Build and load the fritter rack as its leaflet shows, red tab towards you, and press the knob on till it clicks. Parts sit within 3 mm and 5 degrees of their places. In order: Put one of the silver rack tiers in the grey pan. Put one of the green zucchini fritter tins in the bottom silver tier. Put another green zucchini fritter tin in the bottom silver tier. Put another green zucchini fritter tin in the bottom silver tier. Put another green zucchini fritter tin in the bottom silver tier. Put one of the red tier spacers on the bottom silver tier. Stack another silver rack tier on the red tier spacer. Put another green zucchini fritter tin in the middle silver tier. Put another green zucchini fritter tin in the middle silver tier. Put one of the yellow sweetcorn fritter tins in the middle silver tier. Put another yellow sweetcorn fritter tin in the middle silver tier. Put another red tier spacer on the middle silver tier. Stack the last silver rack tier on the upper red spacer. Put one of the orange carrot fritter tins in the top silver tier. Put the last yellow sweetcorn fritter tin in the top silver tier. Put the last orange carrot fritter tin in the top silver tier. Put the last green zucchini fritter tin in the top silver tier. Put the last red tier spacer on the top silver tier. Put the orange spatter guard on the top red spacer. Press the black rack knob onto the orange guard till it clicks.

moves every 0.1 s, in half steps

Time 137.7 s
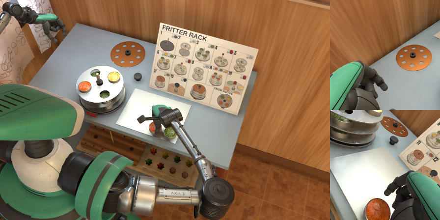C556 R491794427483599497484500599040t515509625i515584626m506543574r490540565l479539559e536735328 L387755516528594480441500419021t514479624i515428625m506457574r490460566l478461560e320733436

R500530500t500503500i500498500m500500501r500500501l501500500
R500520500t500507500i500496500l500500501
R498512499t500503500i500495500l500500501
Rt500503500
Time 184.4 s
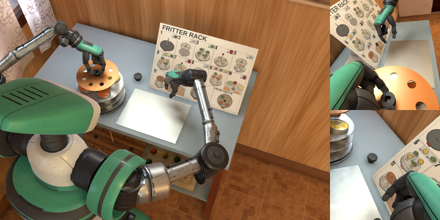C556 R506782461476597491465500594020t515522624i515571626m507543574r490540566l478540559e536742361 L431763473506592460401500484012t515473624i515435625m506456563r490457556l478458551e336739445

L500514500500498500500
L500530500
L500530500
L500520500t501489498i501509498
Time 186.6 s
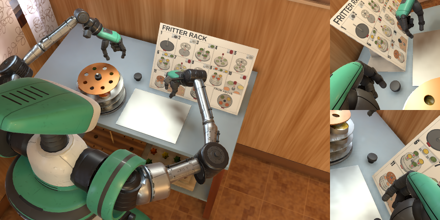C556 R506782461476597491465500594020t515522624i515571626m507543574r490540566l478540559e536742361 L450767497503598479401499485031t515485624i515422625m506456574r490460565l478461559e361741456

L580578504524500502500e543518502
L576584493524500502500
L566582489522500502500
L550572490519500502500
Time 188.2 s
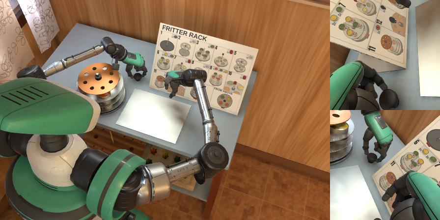C556 R506782461476597491465500594020t515522624i515571626m507543574r490540566l478540559e536742361 L469799496500600500401500485020t516478624i515428625m506457573r490460565l479461559e373751453

Lt499500500i500499500
Lt500494499i501505499m500500499r500500499l500500499
Lt500489498i501511498m500500497r500500497l500500497
L498496499t501488498i501512498
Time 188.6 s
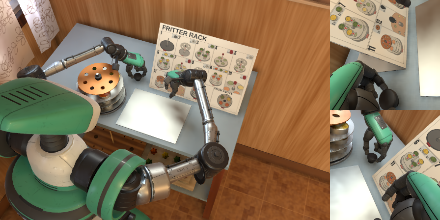C556 R506782461476597491465500594020t515522624i515571626m507543574r490540566l478540559e536742361 L469799496500600500401500485018t515476624i516429625m507457573r491460564l479461558e373751453

L494474498t501487497i501512498m500500497r500500497l501500497
L488444495t501487497i501513497m500500497r500500497
L474416491t501486497m500500497l500500498
L462400487t501487497m500500497r499500497l500500498e458462510
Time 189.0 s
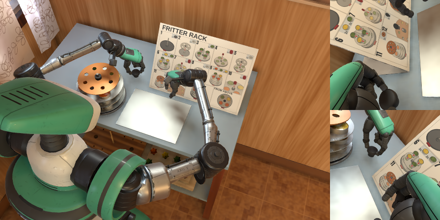C556 R506782461476597491465500594020t515522624i515571626m507543574r490540566l478540559e536742361 L466789496500600500401500485017t515476624i515430625m507456569r491460561l479460555e369748454

L455392486e454456509
L452392483m500500497r500499497l500499498
L445398475
L437410463m500500497r500499498l500499498
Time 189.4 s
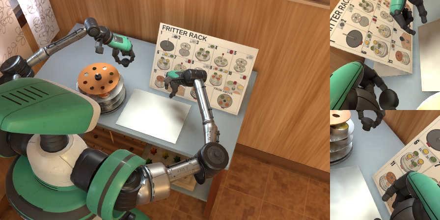C556 R506782461476597491465500594020t515522624i515571626m507543574r490540566l478540559e536742361 L457768492500600500401500485017t515476624i515430625m507456566r490459558l479460553e359740455

L425438446
L415464433
L412476427m500499499r499498499l500499499
L418476430
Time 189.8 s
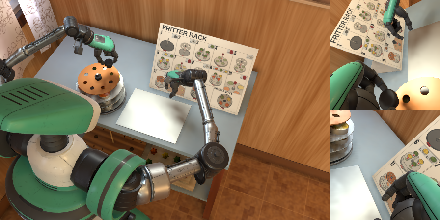C556 R506782461476597491465500594020t515522624i515571626m507543574r490540566l478540559e536742361 L440758480501600501401501485017t515476624i515430625m507456564r490458556l478459551e342736450

L438486446
L461500465
L482506485
hold
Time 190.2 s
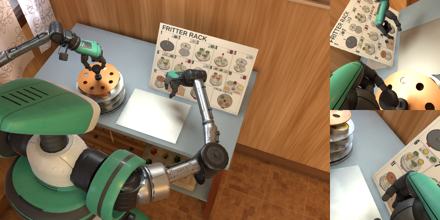C556 R506782461476597491465500594020t515522624i515571626m507543574r490540566l478540559e536742361 L431757472500600500401500485018t515476624i515430625m507455563r490457556l478458551e332733443

hold
hold
L500500497
L498504499
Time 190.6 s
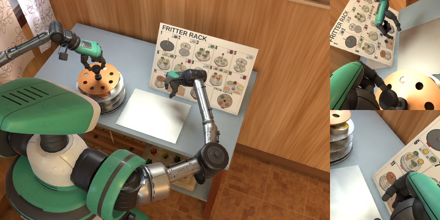C556 R506782461476597491465500594020t515522624i515571626m507543574r490540566l478540559e536742361 L431757472500600499401500485018t515476624i515430625m507455563r490457556l478458551e332733443

L498508499500498497500
L497512500
L498512499500500497500
L498512499
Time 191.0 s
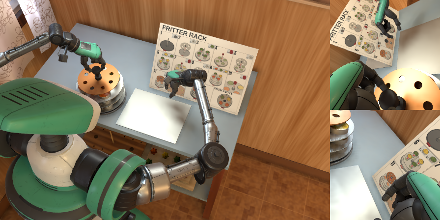C556 R506782461476597491465500594020t515522624i515571626m507543574r490540566l478540559e536742361 L431759472502600499401502485018t515476624i515430625m507455563r490457556l478458551e330733442

L500510500t500487497
L500508500
hold
hold
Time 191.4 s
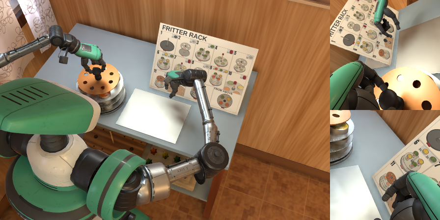C556 R506782461476597491465500594020t515522624i515571626m507543574r490540566l478540559e536742361 L431761472502600499401502485018t515476624i515430625m507455563r490457556l478458551e330733442

hold
L500506500t501484496i503516496
L500512500t501481495i503520495
L500516500t501480495
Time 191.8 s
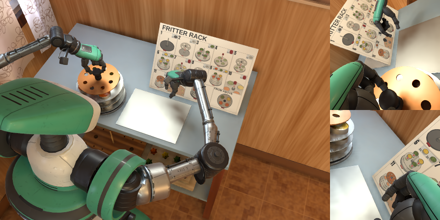C556 R506782461476597491465500594020t515522624i515571626m507543574r490540566l478540559e536742361 L431762472502600499401502485017t514476624i515430625m507455563r490457556l478458551e329733442

L500516500i503520494
L499522502
L499526502
L499526502t503479495
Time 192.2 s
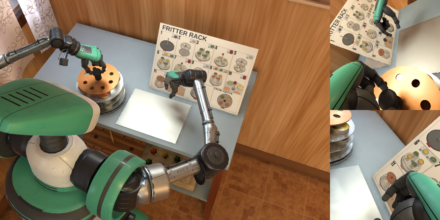C556 R506782461476597491465500594020t515522624i515571626m507543574r490540566l478540559e536742361 L431762472503600500401503485018t514476624i516431625m507455563r490457556l478458551e329733441

hold
hold
L500514500e500496500
L500506500e502494501
L500500500
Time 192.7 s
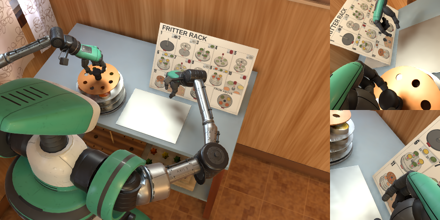C556 R506782461476597491465500594020t515522624i515571626m507543574r490540566l478540559e536742361 L431762472502600499401502485018t515476624i516431625m507455563r490457556l478458551e329732442

L498494499
L498494499
L500494500
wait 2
L500496500t501484496i501515496
L500498500t500495499i500505499
Lt500501500i500499500
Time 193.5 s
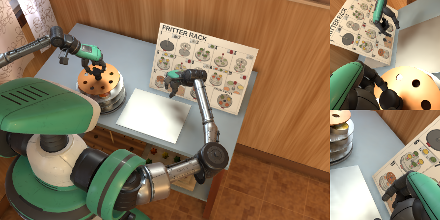C556 R506782461476597491465500594020t515522624i515571626m507543574r490540566l478540559e536742361 L431762472502600499401502485018t515476625i515430625m507455563r490457556l478458551e329732442

L497496500t500501500
L493478502500498500500t500501500i500498500
L484462510500496500500t500502500i500498500
L460464527500492500500t500507500i500495500m500500502r500501501l500501501
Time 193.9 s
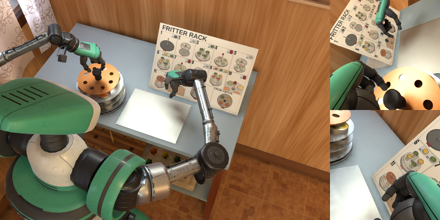C556 R506782461476597491465500594020t515522624i515571626m507543574r490540566l478540559e536742361 L429758473502600499401502483021t515478625i516427625m507455563r490457556l478458551e329731441

L436478543499490502500t500511500i500490501m500501506r501503503l500500503
L418482552499488502500m500502507r500502506l500501504
L411480554500488500500m500501507r500501504l501503504
L409478554500488500500m500500505r500500503l501502504
